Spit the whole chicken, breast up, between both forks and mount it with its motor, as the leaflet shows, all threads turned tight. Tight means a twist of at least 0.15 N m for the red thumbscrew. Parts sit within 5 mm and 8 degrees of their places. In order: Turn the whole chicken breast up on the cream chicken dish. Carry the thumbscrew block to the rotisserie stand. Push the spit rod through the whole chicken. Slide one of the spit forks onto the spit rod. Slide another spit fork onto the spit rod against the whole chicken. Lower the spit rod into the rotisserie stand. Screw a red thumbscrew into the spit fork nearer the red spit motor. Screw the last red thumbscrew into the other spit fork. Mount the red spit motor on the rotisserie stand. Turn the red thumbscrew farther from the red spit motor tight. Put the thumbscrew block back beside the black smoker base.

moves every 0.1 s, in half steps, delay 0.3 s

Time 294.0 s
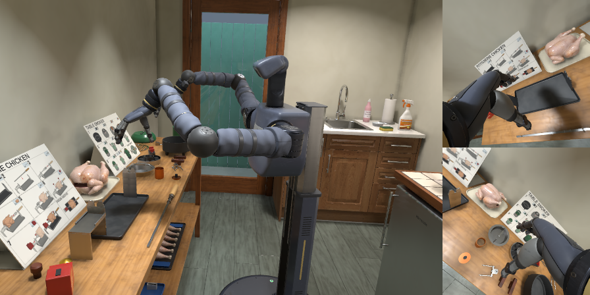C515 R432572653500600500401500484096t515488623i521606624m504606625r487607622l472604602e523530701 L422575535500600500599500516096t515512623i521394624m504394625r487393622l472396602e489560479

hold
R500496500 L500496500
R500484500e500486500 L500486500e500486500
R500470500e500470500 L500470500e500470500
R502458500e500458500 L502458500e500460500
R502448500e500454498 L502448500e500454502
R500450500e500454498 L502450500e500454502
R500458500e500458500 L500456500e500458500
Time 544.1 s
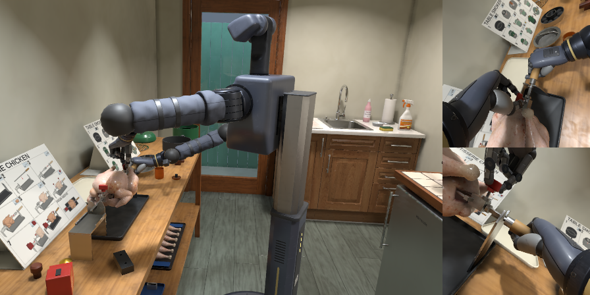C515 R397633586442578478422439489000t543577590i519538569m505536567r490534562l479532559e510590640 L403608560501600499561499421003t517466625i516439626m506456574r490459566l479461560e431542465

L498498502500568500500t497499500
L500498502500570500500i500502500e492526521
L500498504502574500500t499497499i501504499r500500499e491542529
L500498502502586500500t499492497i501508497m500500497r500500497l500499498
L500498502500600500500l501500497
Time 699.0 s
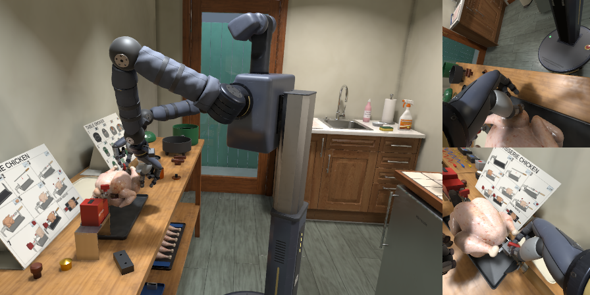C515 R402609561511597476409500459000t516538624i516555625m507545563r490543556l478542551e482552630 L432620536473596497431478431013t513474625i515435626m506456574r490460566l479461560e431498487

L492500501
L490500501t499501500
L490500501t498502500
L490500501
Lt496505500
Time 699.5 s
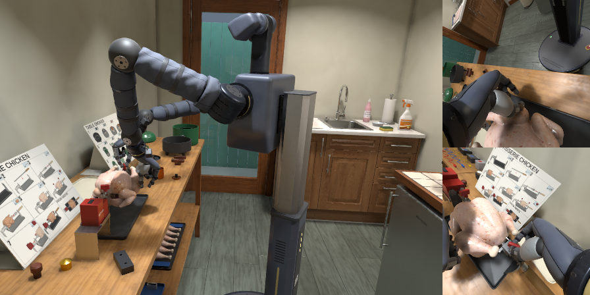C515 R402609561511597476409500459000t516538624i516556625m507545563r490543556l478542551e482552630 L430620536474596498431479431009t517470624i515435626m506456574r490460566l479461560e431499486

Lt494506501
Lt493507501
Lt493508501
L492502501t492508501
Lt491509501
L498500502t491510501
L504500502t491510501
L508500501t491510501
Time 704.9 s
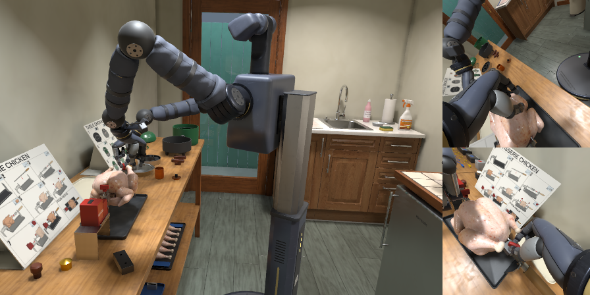C515 R401609561511597476409500459000t515538624i516556625m507545563r490543556l478542551e482552630 L423596527499600500469500405012t515473624i515435626m506456574r490460566l479461560e445490465

L400492504496446498500
L402510520494442499500e465506554
L407526530490440497500e458514563
L409532535490438497500e457520573
L411534537490440497500e458524583
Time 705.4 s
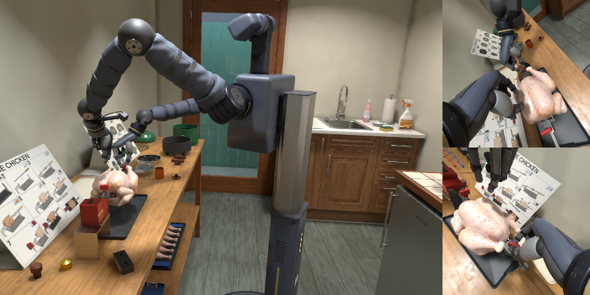C515 R401609561511597477409500459000t515538624i516556625m507545563r490543556l478542551e482552630 L395591526501600497515497401011t515472624i515435626m506456574r490460566l479461560e444488469

L427542532492448499500e460536564
L442550526494458501500e464550538
L459562516496470500500e468558521
L483574508498486500500e471560513
L498576502498496500500e477554510
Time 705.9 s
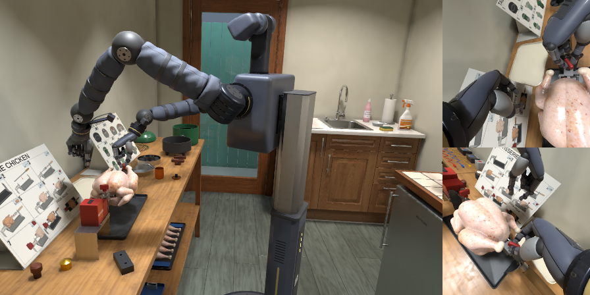C515 R401609561511597476409500459000t515538624i516556625m507545563r490543556l478542551e482552630 L373600535508599491563488423011t515472624i515435626m506456574r490460566l479461560e433494489

L504564502e484544506
L504542502
L504518500
L502504500
hold
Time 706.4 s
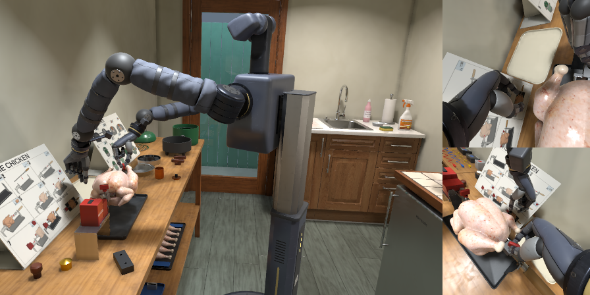C515 R401609561511597476409500459000t515538624i516556625m507545563r490543556l478542551e482552630 L369618536510599490570486430011t515472624i515435626m506456574r490460566l479461560e426509493

L500500500
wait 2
R502498500 L508500499500500498500
L516500498498498496500
R504500500 L518502500
L516502500498500496500e502496498
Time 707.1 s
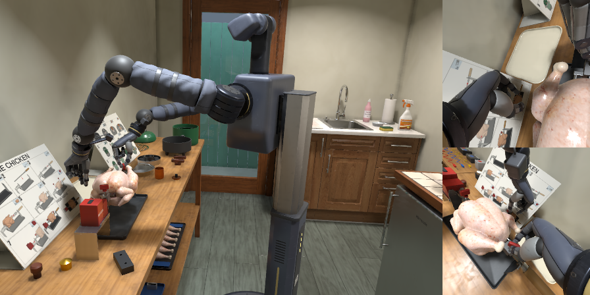C515 R401609561511597476409500459000t515538624i516556625m507545563r490543556l478542551e482552630 L369620536510599490570486430011t515472624i515435626m506456574r490460566l479461560e426511493

L512500501498500496500e502498496
L510500501498500498500e500498500
L510500501498500498500e500498500
L510498501
L510498501
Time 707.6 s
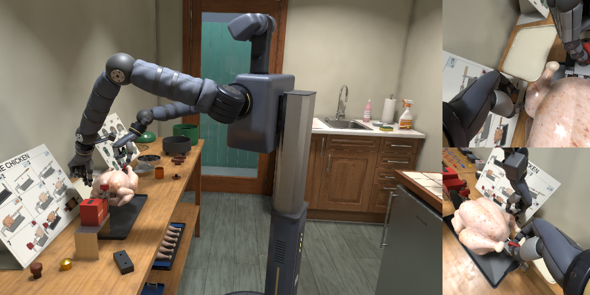C515 R402609561511597476409500459000t515538624i516556625m507545563r490543556l478542551e482552630 L373620536513598488570482431011t515472624i515435626m506456574r490460566l479461560e426509493

L510500501t502502500
L510502501t503503501
Lt504505501
Lt505506501
Lt505507501
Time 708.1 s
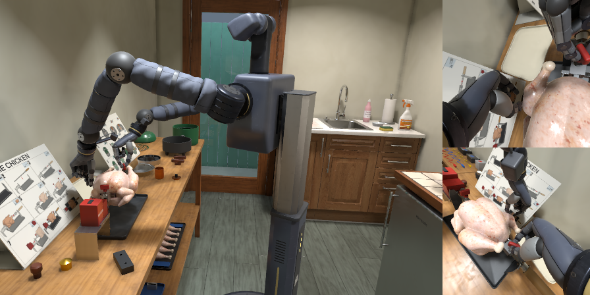C515 R402609561511597476409500459000t515538624i516556625m507545563r490543556l478542551e482552630 L375620536513598487570481431008t512469623i515435626m506456574r490460566l479461560e426508493

Lt506507501
Lt506507502
L500500500t506507502
L494500499t506508502
L492500499500500500500
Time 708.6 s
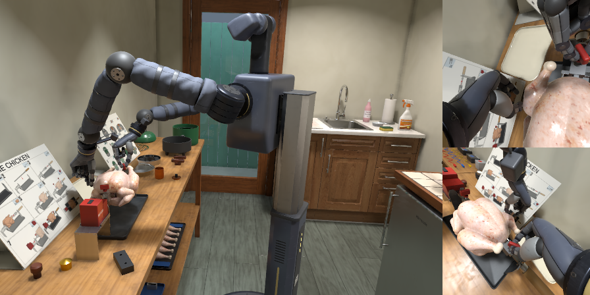C515 R402609561511597476409500459000t515538624i516556625m507545563r490543556l478542551e482552630 L375620536513598487570482431009t513470623i515435626m506456574r490460566l479461560e426508493

L490500499502500502500
L490498499504500504500
L492498499t500501500
L496500498502500502500t497496499
L500500500500500502500t496495499
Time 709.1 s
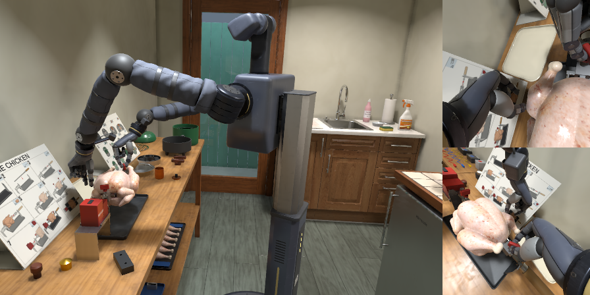C515 R402609561511597476409500459000t515538624i516556625m507545563r490543556l478542551e482552630 L373620536513598488570483431016t519477625i515435626m506456574r490460566l479461560e426510493

hold
hold
hold
hold
R502500500 L502500502500500498500
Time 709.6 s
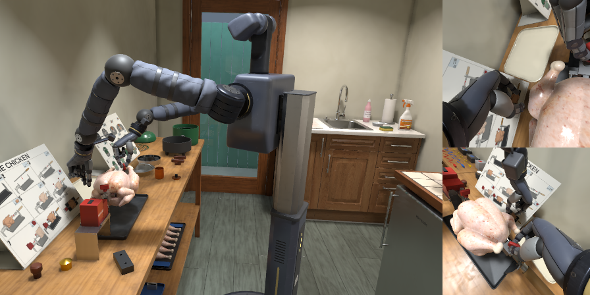C515 R402609561511597476409500459000t515538624i516556625m507545563r490543556l478542551e482552630 L372620536511599489571484431012t516473624i515435626m506456574r490460566l479461560e426510491

L504500502498500498500
R504500502 L506500501498500498500
R504502502 L508500501498500498500
L508500501498500496500
R502502500 L506500501
hold
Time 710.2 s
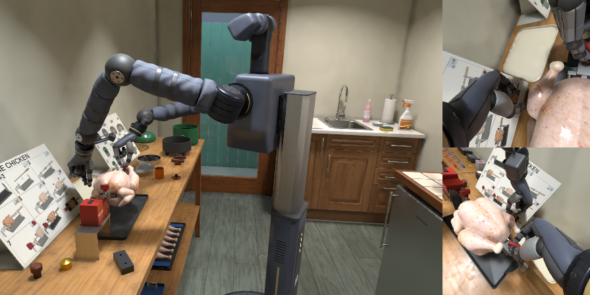C515 R402609561511597476409500459000t515538624i516556625m507545563r490543556l478542551e483552631 L373620536512599488570483431012t515473624i515435626m506456574r490460566l479461560e426510492

hold
hold
hold
R502504502 L504500500500502500500
R502506502 L508500499
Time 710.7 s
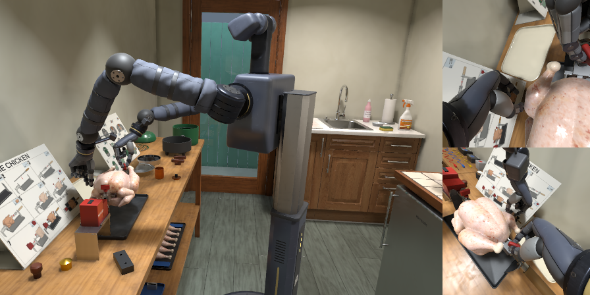C515 R402609561511597476409500459000t515538624i516556625m507545563r490543556l478542551e483552631 L374620536514598487570481431012t515472624i515435626m506456574r490460566l479461560e426509493

L508498501
L508500501
L510500501
L510500501
L508500501t503504501
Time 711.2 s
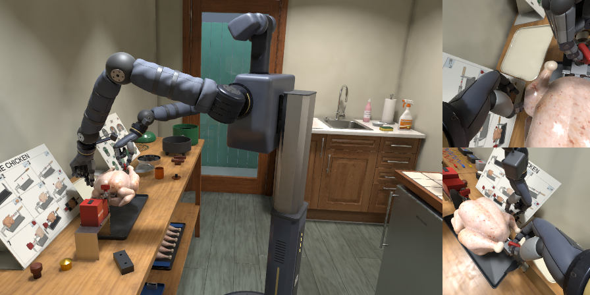C515 R403609561510597476409500459000t515539624i516556625m507545563r490543556l478542551e483552631 L375620536513598487570481431011t514471624i515435626m506456574r490460566l479461560e426509493

hold
Lt505506501
hold
L504502502t506507502
Lt506507502
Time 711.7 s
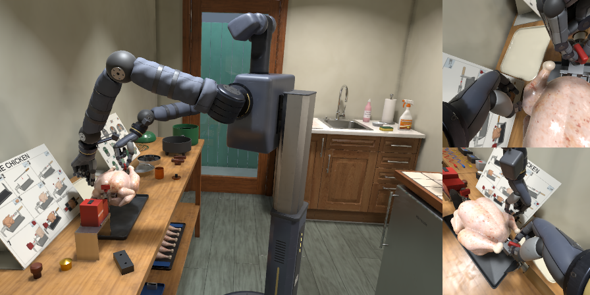C515 R403609561511597476409500459000t515538624i516556625m507545563r490543556l478542551e483552631 L377620536513598487570481431008t512469624i515435626m506456574r490460566l479461560e427508493

L500502500t506507502
R502504500 L494502501t506507501
L490502501t505507501e497512494
R500502500 L488500499e497512492
R500500500 L488500499498500500500e498508498
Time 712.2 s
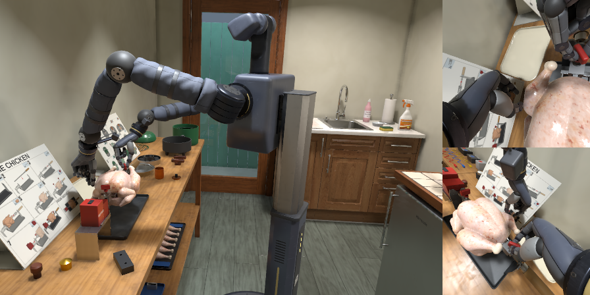C515 R403609561511597476409500459000t515539624i516556625m507545563r490543556l478542551e483552631 L376620536513598487569481431010t515471624i515435626m506456574r490460566l479461560e426508493

R500500500 L490500501t500501500e498506500
L496500500500500500500t497497500e498504500
Lt496495499
hold
hold
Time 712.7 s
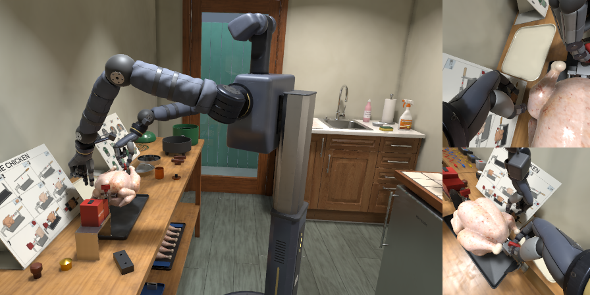C515 R403609561511597477409500459000t515538624i516556625m507545563r490543556l478542551e483552631 L373620536513598486569481431016t519477625i515435626m506456574r490460566l479461560e426510492

R502502500 L506502501
R502504500 L512502501
R504506502 L514500501
R504506502 L512498501
L510500501
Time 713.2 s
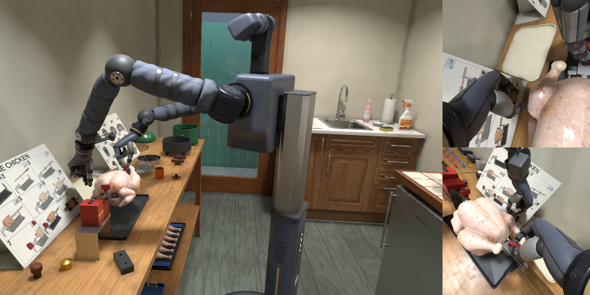C515 R403609561511597476409500459000t515538624i516556625m507545563r490543556l478542551e483552631 L374620536513598486569481431012t515472624i515435626m506456574r490460566l479461560e426510492

R502506500 L510502501
L510502501
R504506502 L510500503t502503501
L510500503t503504501
L508500501t504505502
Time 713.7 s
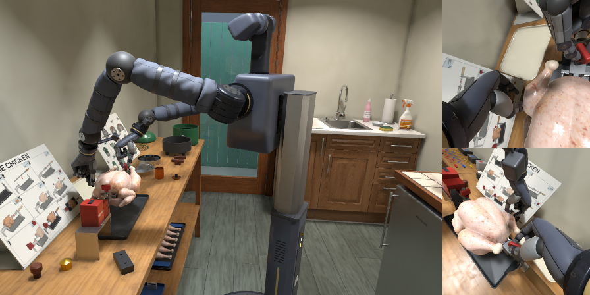C515 R403609561510597476409500459000t515539624i516556625m507545563r490543556l478542551e483552632 L377620536513598486569481431009t513470624i515435626m506456574r490460566l479461560e426508493

Lt505506502
Lt505507502
Lt506508501
hold
L498502500t505508501
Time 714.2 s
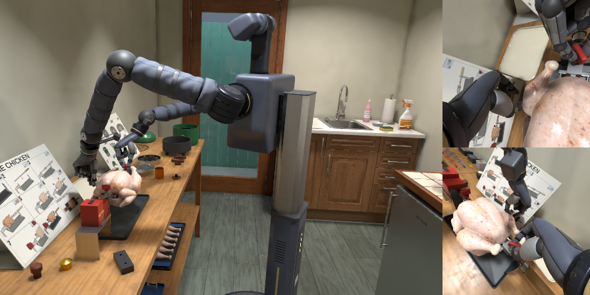C515 R404609561510597476409500459000t515539624i516556625m507545563r490543556l478542551e483552632 L378620536513598486569481431008t513469624i515435626m506456574r490460566l479461560e427507493

R502504500 L492502499t505507501
R500502500 L488502499
R500500500 L486502499t502504501
R500500500 L488500499t500502501
L492500501t497497500
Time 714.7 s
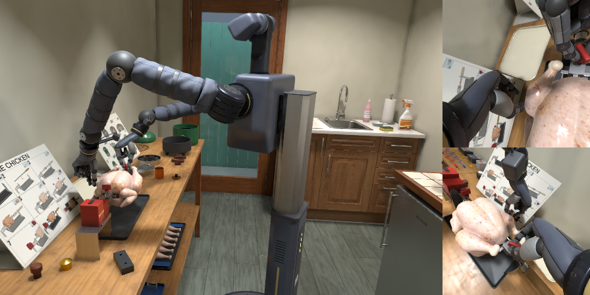C515 R404609561510597476409500459000t515538624i516556625m507545563r490543556l478542551e483552632 L377620536513598486569481431013t517474624i515435626m506456574r490460566l479461560e426508493

Lt496495499
R500500500
hold
hold
L498468500t500499500
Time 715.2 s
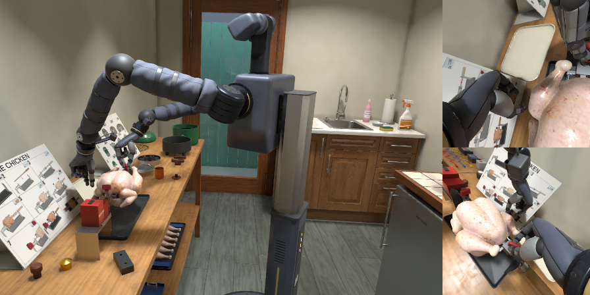C515 R404609561511597476409500459000t515538624i516556625m507545563r490543556l478542551e483552632 L374620536514598486569481431014t516475625i515435626m506456574r490460566l479461560e426510493

L498436500
L506414501500506500500e525448473
L520412500502514502500
L546436501504534504500
L577466502507556505500
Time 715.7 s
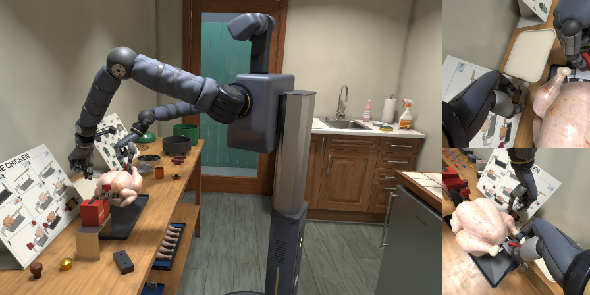C515 R404609561511597476409500459000t515538624i516556625m507545563r490543556l478542551e483552632 L374611536513598486569481430012t515472624i515435626m506456574r490460566l479461560e428505492

L589478503509564505500
L591480505509566507500
L593484505509568507500e526536417
L593488505507568505500e523538429
R500500500 L591498503501566508500e515530454
